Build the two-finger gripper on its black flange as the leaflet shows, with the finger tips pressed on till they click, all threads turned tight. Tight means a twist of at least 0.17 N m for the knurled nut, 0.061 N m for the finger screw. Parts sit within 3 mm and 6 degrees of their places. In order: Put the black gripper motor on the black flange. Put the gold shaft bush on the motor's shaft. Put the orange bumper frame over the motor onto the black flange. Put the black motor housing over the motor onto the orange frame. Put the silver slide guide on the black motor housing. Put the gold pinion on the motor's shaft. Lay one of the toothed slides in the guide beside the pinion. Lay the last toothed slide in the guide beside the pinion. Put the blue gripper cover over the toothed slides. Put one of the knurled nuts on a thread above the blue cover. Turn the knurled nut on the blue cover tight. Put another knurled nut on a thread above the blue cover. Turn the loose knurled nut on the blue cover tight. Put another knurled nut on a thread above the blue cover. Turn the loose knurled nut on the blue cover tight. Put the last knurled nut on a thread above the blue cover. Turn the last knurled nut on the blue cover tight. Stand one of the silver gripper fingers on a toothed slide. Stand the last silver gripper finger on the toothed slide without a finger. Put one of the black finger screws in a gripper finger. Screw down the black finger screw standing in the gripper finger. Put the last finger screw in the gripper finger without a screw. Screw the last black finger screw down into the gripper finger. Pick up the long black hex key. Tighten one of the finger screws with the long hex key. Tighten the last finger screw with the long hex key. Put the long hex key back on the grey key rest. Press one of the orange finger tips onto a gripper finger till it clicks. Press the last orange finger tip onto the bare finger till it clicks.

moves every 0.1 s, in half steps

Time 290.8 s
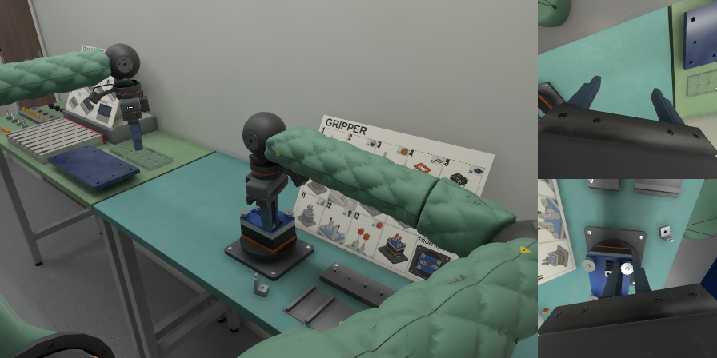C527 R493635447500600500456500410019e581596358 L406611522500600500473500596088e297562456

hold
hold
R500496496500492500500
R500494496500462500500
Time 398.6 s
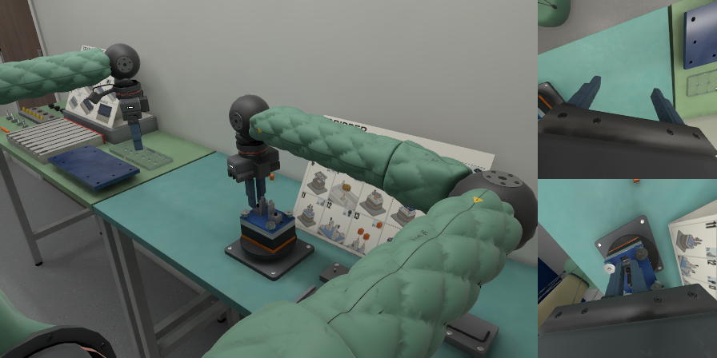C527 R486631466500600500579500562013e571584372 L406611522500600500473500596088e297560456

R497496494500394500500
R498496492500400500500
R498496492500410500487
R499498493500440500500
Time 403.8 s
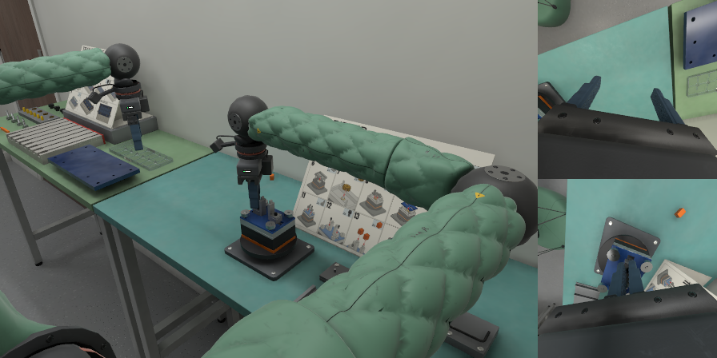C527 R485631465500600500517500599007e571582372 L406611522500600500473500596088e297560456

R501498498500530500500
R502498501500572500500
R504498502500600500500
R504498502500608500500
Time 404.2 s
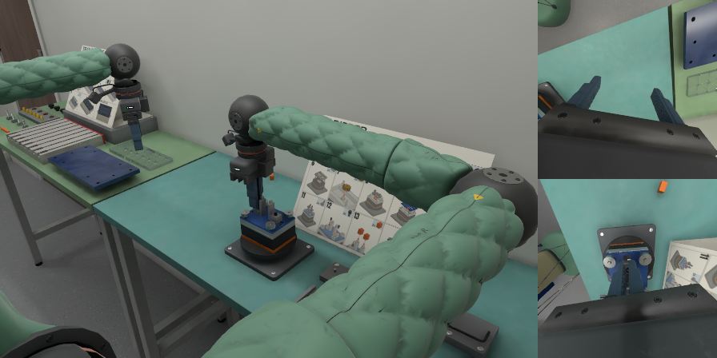C527 R485631466500600500559500581007e571583372 L406611522500600500473500596088e297560456

R504498500500604500500
R504496500500592500500
R504496497500572500510
R502496496501540498506
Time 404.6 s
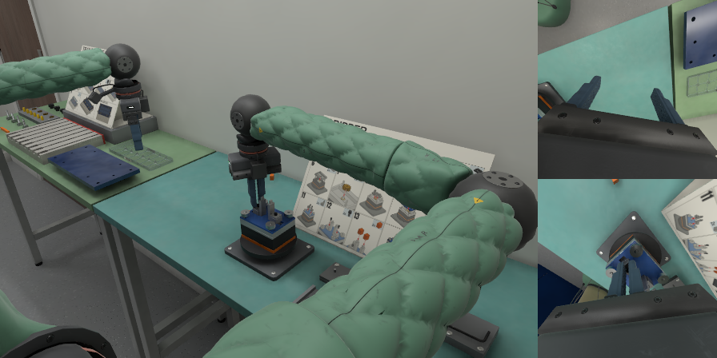C527 R486631466500600500597500523007e571584372 L406611522500600500473500596088e297560456

R501496498501514498500
R501496498500502500500
R499498497500486500500
R498498495500446500500
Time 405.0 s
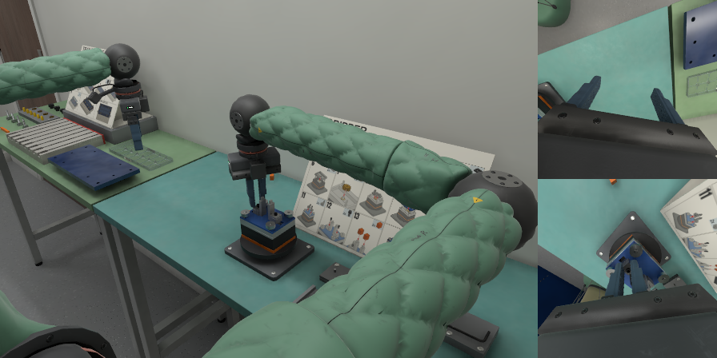C527 R486631466501600500596499529013e571584372 L406611522500600500473500596088e297560456

R496496495500408500500
R497496494499392502500
R497498494499394502500
R498498492502402501500
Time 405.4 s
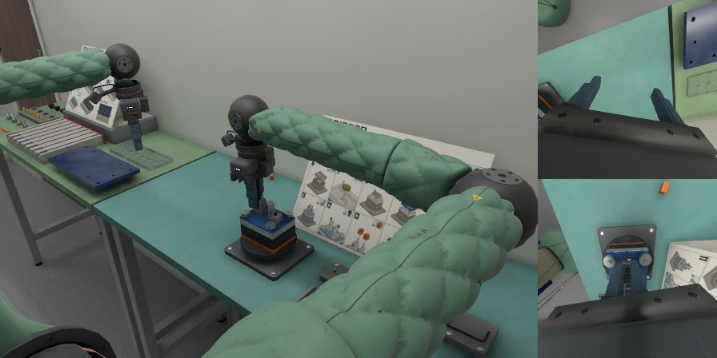C527 R485631466500600499556500583013e571583372 L406611522500600500473500596088e297560456

R498496492502414501487
R498496495500444500500
hold
R501498498500496500500
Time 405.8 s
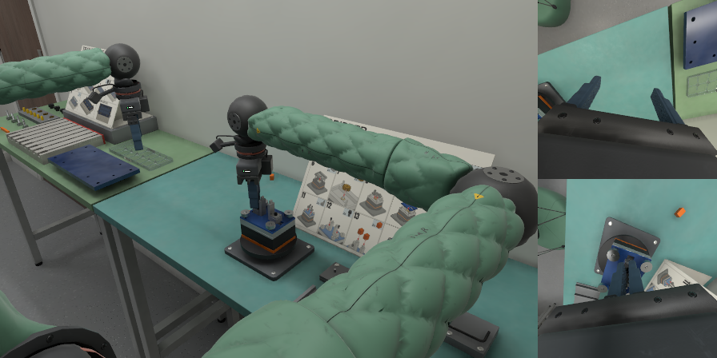C527 R485631465500600500517500598007e571583372 L406611522500600500473500596088e297560456

R502498496500502500500
R501498498500538500500
R502498501500580500500
R504498502500602500500
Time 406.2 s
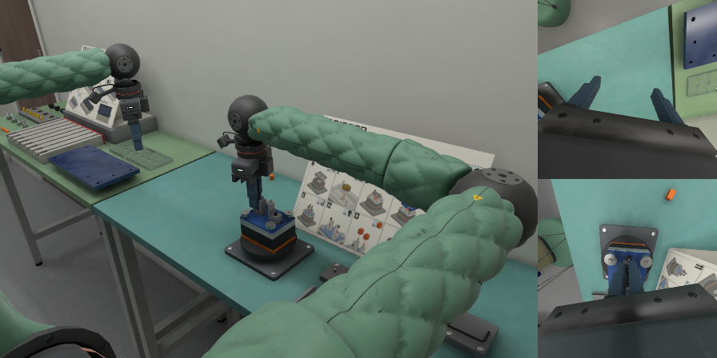C527 R485631466500600500553500585007e571583372 L406611522500600500473500596088e297560456

R504498500500606500500
R504498500500604500500
R504498500500592500500
R503498499500568500510
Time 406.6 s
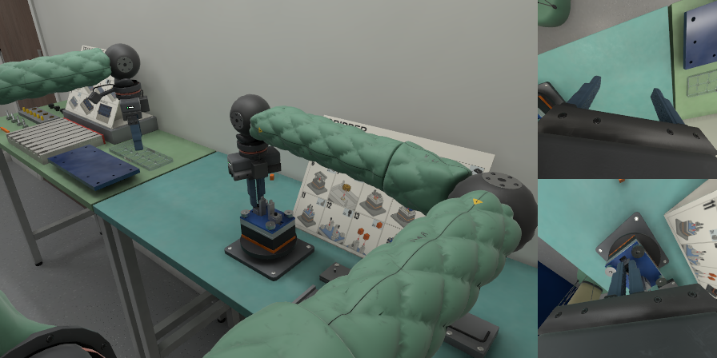C527 R486631466500600499596500529007e570585372 L406611522500600500473500596088e297560456

R502498496501534498505
hold
hold
R499496497502478501500
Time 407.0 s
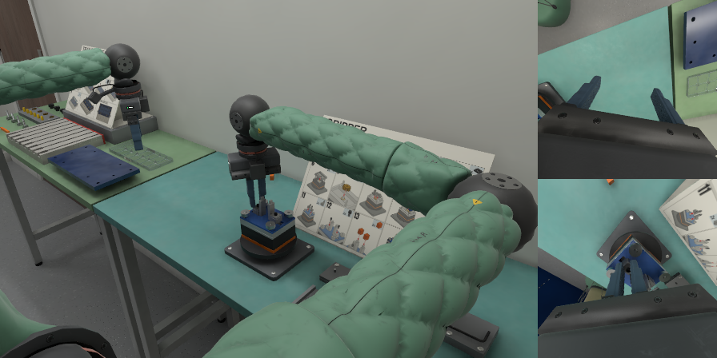C527 R486631466501600500598499522012e570585372 L406611522500600500473500596088e297560456

R497496496501436503500
R496496495499406502500
R497498494500394500500
R497496494500392500500
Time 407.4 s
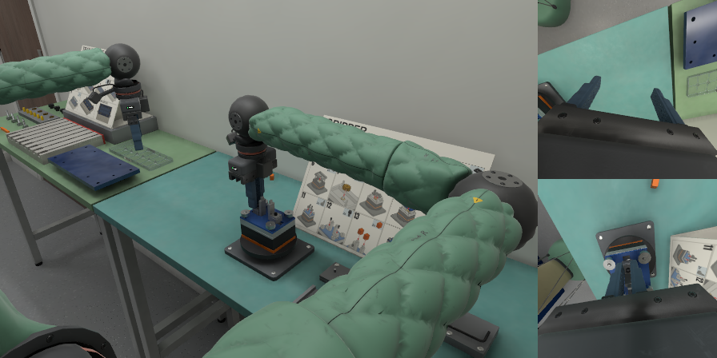C527 R485631466500600500560500580012e571584372 L406611522500600500473500596088e297560456

R498496492500406500500
R499496493500422500488
R500498496500452500500
hold
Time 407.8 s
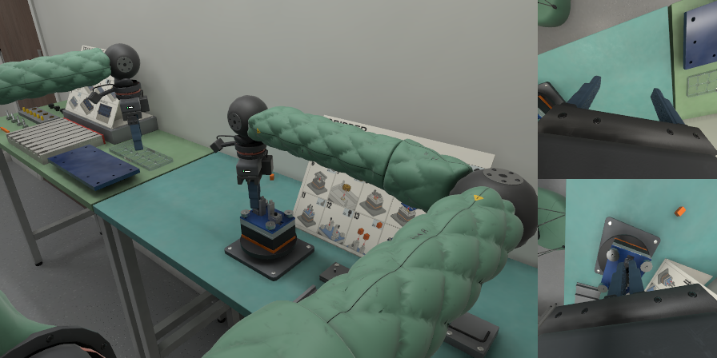C527 R485631465501600500518500598007e571583372 L406611522500600500473500596088e297560456

hold
R499498497500508500500
R501498498502544501500e494502506
R502498501502584501500
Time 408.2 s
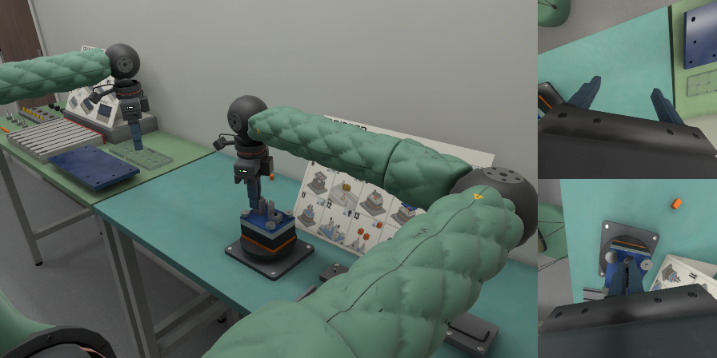C527 R485631465500600500539500592007e571583372 L406611522500600500473500596088e297560456

R504498502500604500500
R504498502500608500500
R504498500500602500500
R505498498500590500510
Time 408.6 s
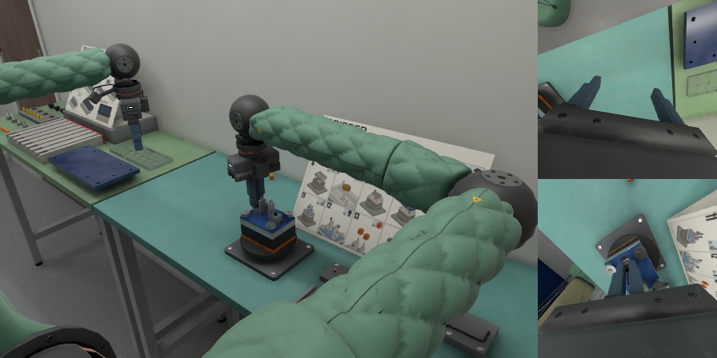C527 R486631466500600500589500546007e570584372 L406611522500600500473500596088e297560456

R504498497500560500505
hold
R501496498
R501496498503500499500
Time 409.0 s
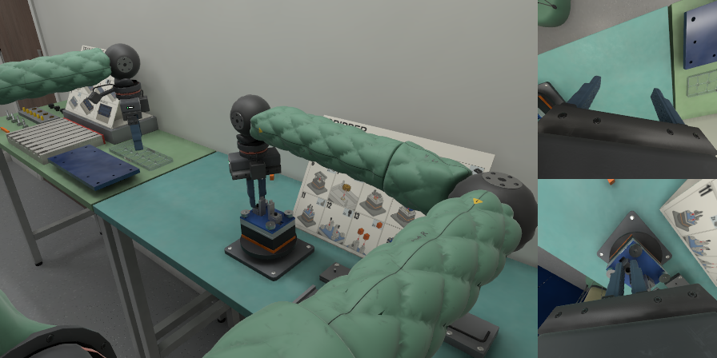C527 R486631466500600499598500521012e571585372 L406611522500600500473500596088e297560456

hold
R502496496500500500500
hold
hold
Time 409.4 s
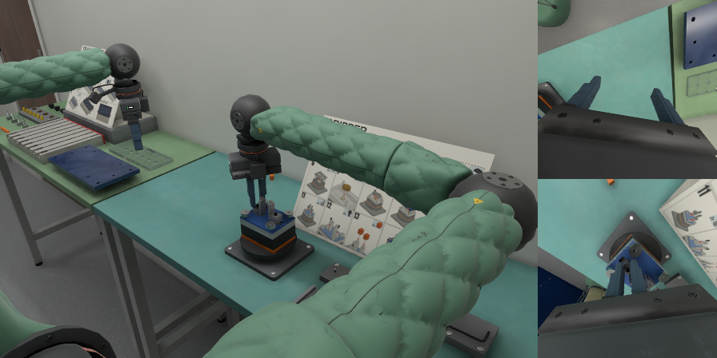C527 R486631466500600500598500520012e571585372 L406611522500600500473500596088e297560456

R499498497500492500500
R497498496500456500500
R496496495500416500500
R495496493500396500500
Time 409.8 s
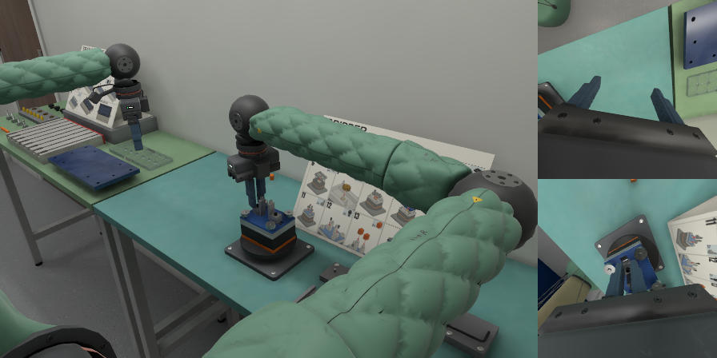C527 R486631466501600500581500558012e570584372 L406611522500600500473500596088e297560456

R495496493500390500500
R497496494500398500500
R499496493499414502488
R499498493499442502500
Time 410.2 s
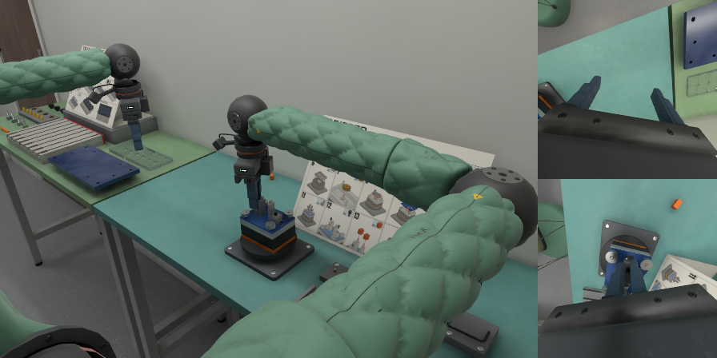C527 R485631465500600500525500597008e571583372 L406611522500600500473500596088e297560456

R500498496500474500500
R499498497500494500500
hold
R501498498502528501500
